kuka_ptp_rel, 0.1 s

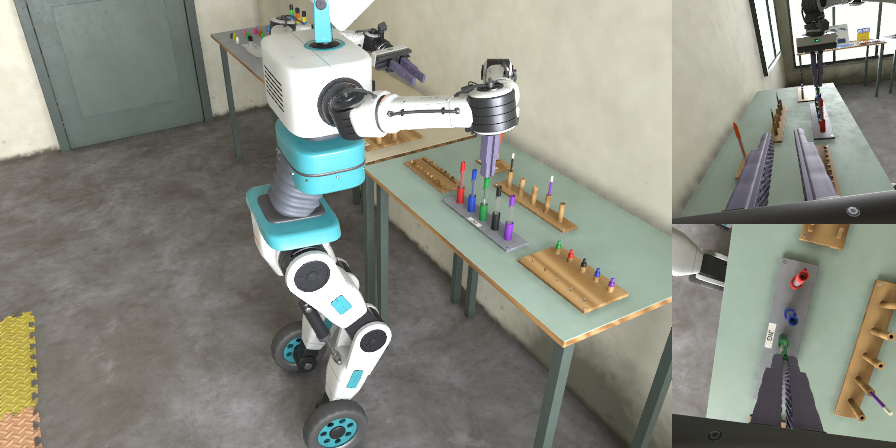R joints 110 53 -108 115 100 -83 140, 414 -230 154, 1 0 -100, 99 16 1, 5. L joints 68 83 -79 97 -14 63 -95, 448 250 242, 20 -95 -24, -98 -21 0, 26. Torso joints 335. Base. Camera -386 -1405 890, 26 80 -54, 94 -34 -4

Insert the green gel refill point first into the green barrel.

R: PTP_REL {A1 -0.13, A2 -0.06, A3 -0.05, A4 -0.05, A5 -0.10, A6 0.11, A7 0.01}
R: GRIP(6.0)
